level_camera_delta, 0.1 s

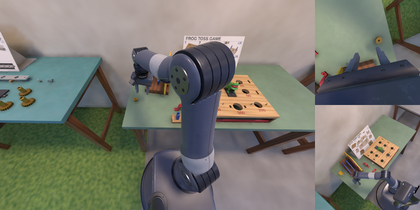R -92 467 454, -9 100 0, -98 -9 15, 52. Base. Head 0 53. Camera 561, 0 80 60, 100 0 0

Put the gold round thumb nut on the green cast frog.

R462526501502472493500 B500500500
